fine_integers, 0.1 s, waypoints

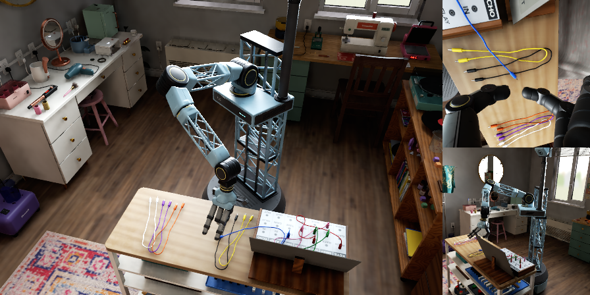R 565 508 154, 10 6 -99, 91 41 12, 20, tips 0 -23 159, 30 125 157, 0 20 160, -30 124 157. Base. Camera 1189 1318 1410, -46 -62 -63, -80 60 0
56521,50778,15438,16779,25908,1684,2034,0,-2315,15851,3034,12463,15705,0,2049,15980,-3034,12434,15732,0,0,0

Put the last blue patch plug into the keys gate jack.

58409,48996,7253,11978,28372,1948,2060,0,-2326,15888,3034,12456,15713,0,2038,15987,-3034,12457,15711,-32,1,-11
